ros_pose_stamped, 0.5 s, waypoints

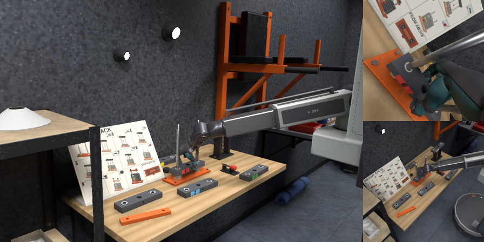R 593 484 57, 7 -29 -95, 96 27 -1, 64, tips 17 5 122, 24 85 123, 8 83 123, -8 29 70, -17 31 61. Base. Camera -484 1373 586, 77 -61 -21, -62 -79 2
pose: {position: {x: 0.5931, y: 0.4835, z: 0.0574}, orientation: {x: 0.596, y: 0.788, z: -0.097, w: 0.117}}
gripper: {position: 0.0644}
thumb: {thumb_x: 0.0170, thumb_y: 0.0047, thumb_z: 0.1225}
index: {index_x: 0.0240, index_y: 0.0849, index_z: 0.1225}
middle: {middle_x: 0.0075, middle_y: 0.0833, middle_z: 0.1230}
ring: {ring_x: -0.0081, ring_y: 0.0293, ring_z: 0.0702}
little: {little_x: -0.0173, little_y: 0.0305, little_z: 0.0607}
base: {forward: 0.0000, left: 0.0000, turn_left: 0.000}

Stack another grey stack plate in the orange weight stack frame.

pose: {position: {x: 0.5945, y: 0.4839, z: 0.0571}, orientation: {x: 0.596, y: 0.788, z: -0.097, w: 0.117}}
gripper: {position: 0.0875}
thumb: {thumb_x: 0.0152, thumb_y: -0.0049, thumb_z: 0.1224}
index: {index_x: 0.0238, index_y: 0.0964, index_z: 0.1215}
middle: {middle_x: 0.0065, middle_y: 0.0975, middle_z: 0.1232}
ring: {ring_x: -0.0091, ring_y: 0.0313, ring_z: 0.0766}
little: {little_x: -0.0175, little_y: 0.0324, little_z: 0.0700}
